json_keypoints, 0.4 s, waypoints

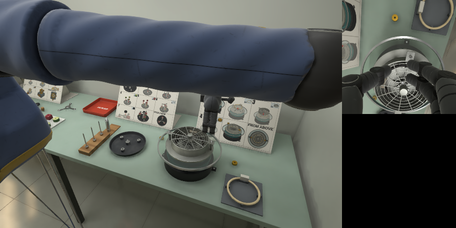R 562 -599 225, 0 -1 -100, -99 -12 0, 29, tips 0 -26 177, 15 25 178, -15 25 179. Base. Camera -155 -699 725, 79 31 -53, 37 -93 0
{"arm": {"points": [561.9, -598.2, 344.9, 586.6, -596.3, 225.0, 538.2, -602.1, 224.8], "thumb": [0.0, -26.5, 177.2], "index": [15.2, 24.7, 178.2], "middle": [-15.2, 24.8, 178.6]}, "base": [0.0, 0.0, 0.000]}

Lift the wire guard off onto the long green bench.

{"arm": {"points": [538.8, -524.3, 321.4, 563.1, -524.3, 201.3, 514.0, -524.9, 201.4], "thumb": [0.0, -27.3, 177.2], "index": [15.2, 24.8, 178.1], "middle": [-15.2, 24.9, 178.6]}, "base": [-0.1, 0.0, 0.000]}
